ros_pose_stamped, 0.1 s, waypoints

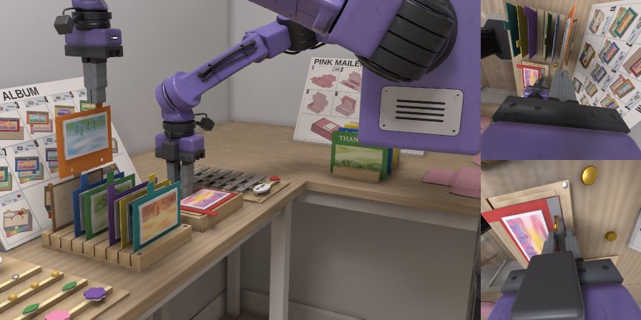R 535 -54 17, -1 0 -100, 99 -10 -1, 21. L 621 108 238, 0 0 -100, 99 -11 0, 1. Base. Camera -8 974 400, 35 -90 -26, -93 -37 1
right_pose: {position: {x: 0.5350, y: -0.0545, z: 0.0173}, orientation: {x: -0.742, y: -0.671, z: 0.003, w: 0.001}}
right_gripper: {position: 0.0207}
left_pose: {position: {x: 0.6206, y: 0.1082, z: 0.2381}, orientation: {x: 0.744, y: 0.668, z: 0.001, w: 0.001}}
left_gripper: {position: 0.0007}
base: {forward: 0.0000, left: 0.0000, turn_left: 0.000}

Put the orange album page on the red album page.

right_pose: {position: {x: 0.5350, y: -0.0536, z: 0.0232}, orientation: {x: -0.742, y: -0.671, z: 0.001, w: -0.001}}
right_gripper: {position: 0.0214}
left_pose: {position: {x: 0.6199, y: 0.1078, z: 0.2551}, orientation: {x: 0.769, y: 0.640, z: 0.001, w: 0.000}}
left_gripper: {position: 0.0000}
base: {forward: 0.0000, left: 0.0000, turn_left: 0.001}
